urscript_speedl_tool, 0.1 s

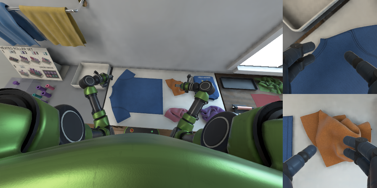R 334 698 391, 3 84 55, 100 -1 -5, 45, tips 0 -31 146, 12 30 147, -12 30 147. L -283 699 427, 1 94 35, 73 -25 64, 48, tips 0 33 145, 12 -33 147, -12 -33 147. Base. Head 3 66. Camera 1600, 0 91 41, 100 0 0

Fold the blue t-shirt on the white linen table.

speedl(in_tool([0.065, -0.134, 0.057, -0.01, -0.43, 0.00]), a=5) # right
rq_move(182) # right
set_thumb([0.000, 0.000, 0.000]) # right
set_index([0.000, 0.000, 0.000]) # right
set_middle([0.000, 0.000, 0.000]) # right
speedl(in_tool([0.007, 0.159, 0.062, 0.20, -0.16, -0.15]), a=5) # left
rq_move(175) # left
set_thumb([0.000, 0.000, 0.000]) # left
set_index([0.000, 0.000, 0.000]) # left
set_middle([0.000, 0.000, 0.000]) # left
set_base([0.000, 0.000, 0.00])
set_head([0.00, 0.00])
